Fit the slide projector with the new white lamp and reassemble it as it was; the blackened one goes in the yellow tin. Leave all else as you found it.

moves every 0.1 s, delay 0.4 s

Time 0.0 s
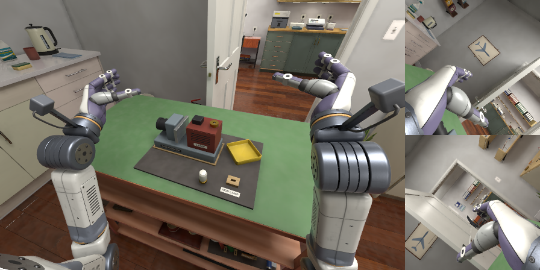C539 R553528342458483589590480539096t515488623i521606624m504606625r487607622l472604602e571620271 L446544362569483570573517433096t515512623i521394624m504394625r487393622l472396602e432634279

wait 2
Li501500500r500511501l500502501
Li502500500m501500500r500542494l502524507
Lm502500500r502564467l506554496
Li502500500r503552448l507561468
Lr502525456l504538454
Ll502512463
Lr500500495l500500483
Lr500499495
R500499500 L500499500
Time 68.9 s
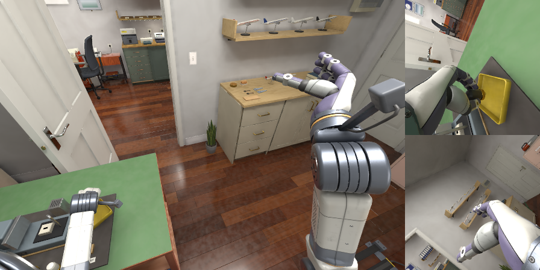C539 R553528342458483589590480539096t515488623i521606624m504606625r487607622l472604602e571621270 L380675341457590489525500403019t515472624i524439625m506438626r490457556l478458551e429638245

L500507500e492498498
L500504500e494498499
L500501500
hold
hold
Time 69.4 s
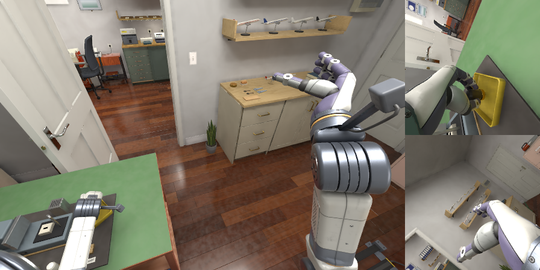C539 R553528342458483589590480539096t515488623i521606624m504606625r487607622l472604602e571620271 L380681340456589491525502403019t515472624i524439625m506438626r490457556l478458551e425637241

Lt501488497i499505498m500506498
L500499500t500496499i500502499m500502499
Lt500501500i500499500m500499500
L500498500t500503500i500497500m500497500
L500493500t500505500i500495500m500495500
L500486500t500509500i500489500m500489499r500502504l500502504
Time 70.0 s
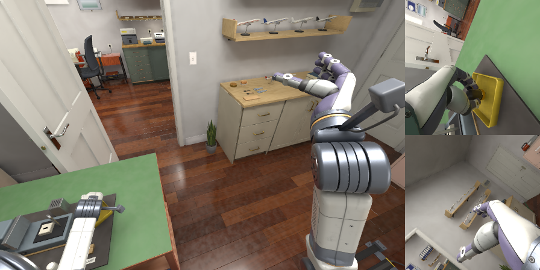C539 R553528342458483589590480539096t515488623i521606624m504606625r487607622l472604602e571620271 L380682340456589491525502403019t515472624i524439625m507438626r490457556l478458551e423636241

L500475499t500505500i500491500m500492499r500501503l500501503
L500469495t500502500r500502507l501502506
L498474479499496502500r500500504l501500503
L496486462498493503500r500500504l500500503e495493470
L495497450497490504500r500500502l500500502e489487458
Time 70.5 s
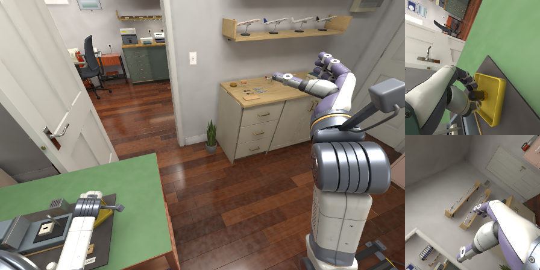C539 R553528342458483589590480539096t515488623i521606624m504606625r487607622l472604602e571620270 L380679340456589491525503403031t515478624i524433625m507432626r490457556l478459551e423636241

L494504447497490504500r500500502e481480454
L495508446497490504500e485478455
L495508447497490504500r500500502l501500501e488476458
L495508448497490504500r500501501e490476461
L495508451497491504500r500501501e493477466
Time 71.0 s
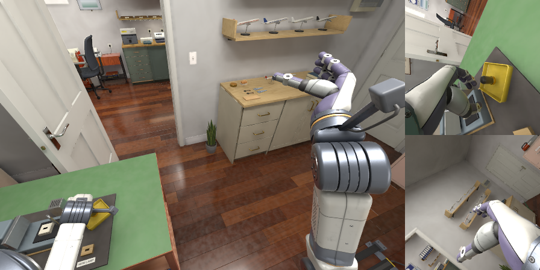C539 R553528342458483589590480539096t515488623i521606624m504606625r487607622l472604602e571620270 L378669327454588486533502406038t515480624i524427625m507427625r490459563l478460557e419633230

L496507459498493503500e493479473
L497504469498494502500l500501501e492482481
L498502484e494490491
L499501495e497496497
hold
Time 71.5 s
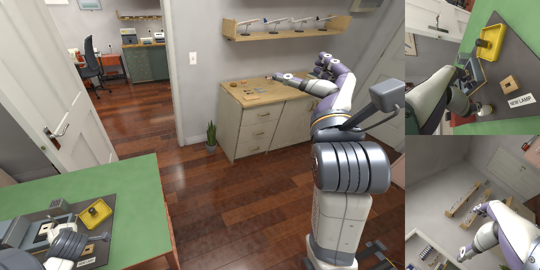C539 R553528342458483589590480539096t515488623i521606624m504606625r487607622l472604602e571620271 L376672300451583474548500412038t515480624i524427625m507427625r490459566l479460559e414621209

hold
hold
L497501499500507497500
L494501498500513494500
L493501497500517492500
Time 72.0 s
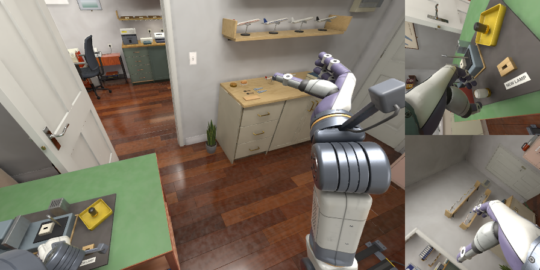C539 R553528342458483589590480539096t515488623i521606624m504606625r487607622l472604602e571621270 L375674291451582470553500415038t515480624i524427625m507427625r490460566l479461560e411616204

L494501497500517492500
L494501498500517492500e477469491
L493501498500517492500e481472492
L493500498500517492500e483474494
L494500498500516492500e481472497
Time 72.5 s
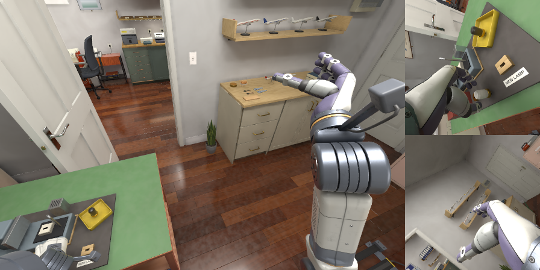C539 R553528342458483589590480539096t515488623i521606624m504606625r487607622l472604602e571621270 L373674291453585477539496408038t515480624i524427625m507427625r490460566l479461560e405609200

L494502498500517492500e480473501
L494503498500517492500e488482500
L495505498500516492500e496493500
L496505499500516492500e498498501
L498507499500517492500e495499505
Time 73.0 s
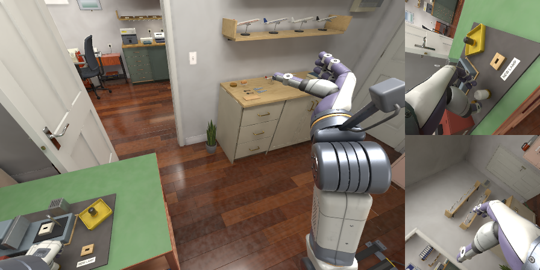C539 R553528342458483589590480539096t515488623i521606624m504606625r487607622l472604602e571620271 L370675290460591489510493401038t515480624i524427625m507427625r490460566l479461560e395594197

L498508499500517492500e491498508
L498509499500517492500e489498511
L498509500500517492500e493505511
L499508500500517492500e501516510
L500508500500517492500e506523510
